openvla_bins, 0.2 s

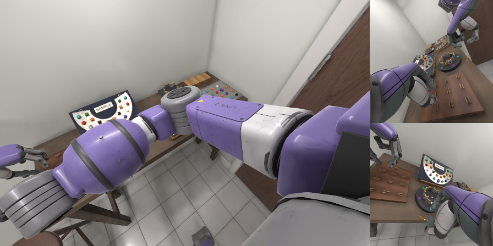R -245 164 428, 0 64 77, -16 -76 63, 9, tips 18 30 106, 19 65 108, 7 43 74, -10 40 66. L -455 139 443, 12 48 87, -60 73 -33, 16, tips 15 -31 124, 24 -61 125, 6 -62 125, -10 -40 66. Base. Head -34 52. Camera 508, 0 -62 -79

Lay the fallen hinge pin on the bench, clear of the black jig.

133 127 134 132 155 161 22 128 129 128 127 127 128 128 128 128 128 128 128 128 128 128 128 128 128 42 128 128 128 128 128 128 128 128 128 128 128 128 128 128 128 128 128
